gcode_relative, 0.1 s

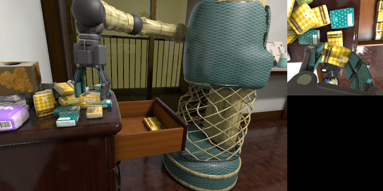R 686 458 740, 3 -1 -100, -98 22 -3, 68. Base. Camera 580 924 872, -12 -95 -29, -99 12 3

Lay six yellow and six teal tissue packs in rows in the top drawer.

G91 G1 X0.3 Y-0.6 Z0.2 A0.0 B0.0 C0.0 S66.6
